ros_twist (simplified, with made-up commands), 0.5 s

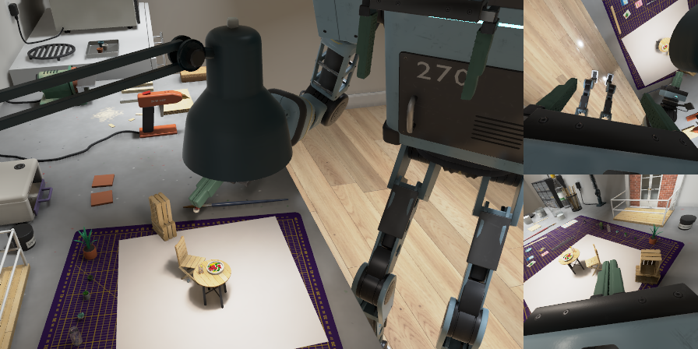R 440 -368 99, 93 -6 -37, -6 -100 3, 0. L 431 -30 396, 0 0 -100, 0 -100 0, 110. Camera 955 86 593, -71 -44 -55, -52 85 -1

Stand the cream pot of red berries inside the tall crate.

right_twist: {linear: {x: -0.052, y: -0.074, z: -0.026}, angular: {x: 0.04, y: -0.07, z: -0.57}}
right_gripper: {position: 0.003}
left_twist: {linear: {x: 0.000, y: 0.000, z: 0.000}, angular: {x: 0.00, y: 0.00, z: 0.00}}
left_gripper: {position: 0.110}
